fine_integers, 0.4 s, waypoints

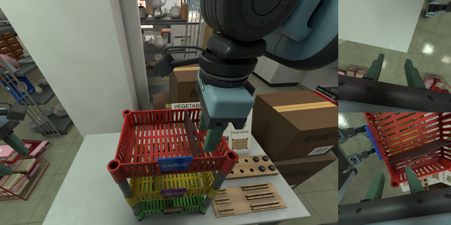R 323 -108 453, 0 -1 -100, 99 -14 0, 45. L 384 347 353, -1 0 -100, -100 4 1, 45. Base. Head -7 40. Camera 156 -11 659, 76 -10 -64, -13 -99 0
32309,-10792,45301,23719,20539,-67,4471,38361,34674,35347,21732,-22564,-173,4509,0,0,0,-1273,6970

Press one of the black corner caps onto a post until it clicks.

36010,-21816,41535,25333,18492,-95,4471,38354,34675,35361,21734,-22568,-181,4509,2,1,0,-1270,6972
